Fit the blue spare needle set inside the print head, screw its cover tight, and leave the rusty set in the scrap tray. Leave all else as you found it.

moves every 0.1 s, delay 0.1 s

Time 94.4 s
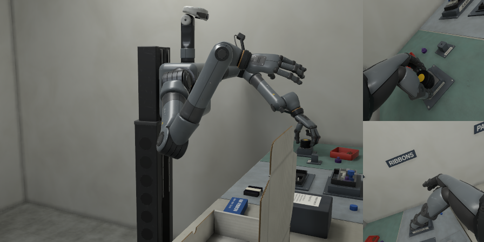C510 R587513550574550545558485420096t517487622i529606623m506607625r482607621e493571549 L651599678498600501424498565057t517490624i527417624m506417624r487460566e584513760

L501499499500457499500
L501499499500452499500e514511487
L501500500501449499500
L501500499501449499500
L501499499501449499500e524515467
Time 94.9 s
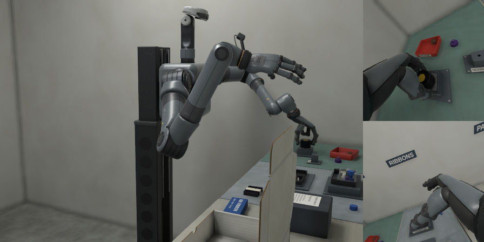C510 R587513550574550545558485420096t517487622i529606623m506607625r482607621e493571549 L651599678499600499401499483057t517490624i527417624m506417624r487460566e590520755

L500499500502449500500
L499498500502449500500
L499498500501449500500e518513461
L499499500501450501500
L499498499501455501500e511505468
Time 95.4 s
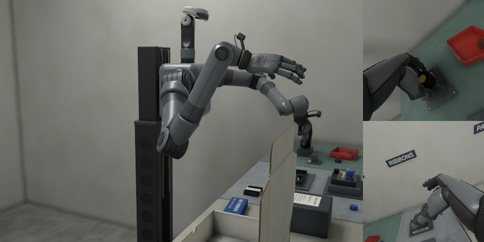C510 R587513550574550545558485420096t517487622i529606623m506607625r482607621e493571548 L651598678500600499457500410057t517490624i527417624m506417624r487460566e601528737

L499499500501464501500e509493474
L500499500501481500500
hold
hold
hold
